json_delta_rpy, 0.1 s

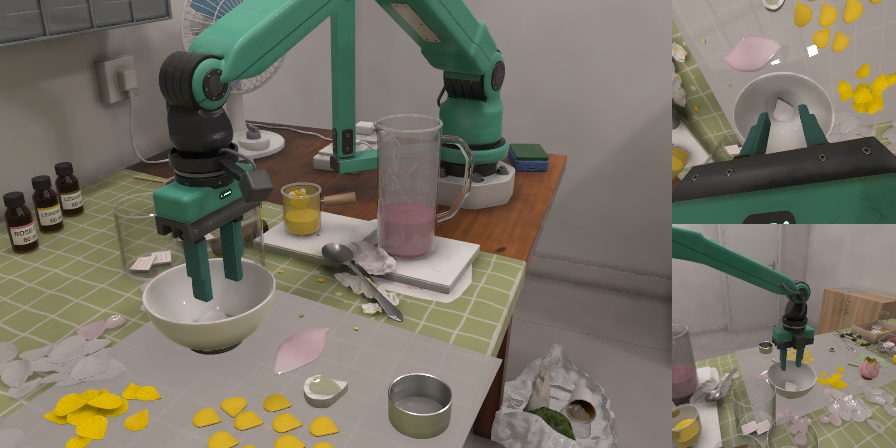R 322 -515 87, 0 1 -100, 62 -79 -1, 41. Camera 942 -598 426, -86 31 -41, 35 94 -2

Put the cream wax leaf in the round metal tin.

{"arm": {"position": {"x": 19.2, "y": 9.9, "z": 0.1}, "rotation": {"roll": 0.4, "pitch": 0.7, "yaw": -3.0}}}
